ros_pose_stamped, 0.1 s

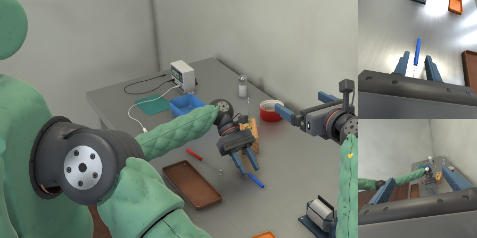R 537 -511 419, 66 74 -7, 74 -67 -4, 110. L 786 -301 29, -52 -61 -60, -76 64 0, 36. Camera -671 -771 1090, 79 37 -49, 39 -92 -8
right_pose: {position: {x: 0.5372, y: -0.5110, z: 0.4195}, orientation: {x: -0.674, y: -0.284, z: -0.616, w: 0.292}}
right_gripper: {position: 0.1100}
left_pose: {position: {x: 0.7860, y: -0.3009, z: 0.0290}, orientation: {x: 0.377, y: -0.810, z: 0.189, w: 0.408}}
left_gripper: {position: 0.0364}

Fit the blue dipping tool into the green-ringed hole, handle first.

right_pose: {position: {x: 0.5373, y: -0.5108, z: 0.4196}, orientation: {x: -0.674, y: -0.285, z: -0.616, w: 0.291}}
left_pose: {position: {x: 0.7852, y: -0.3021, z: 0.0168}, orientation: {x: 0.378, y: -0.810, z: 0.189, w: 0.407}}
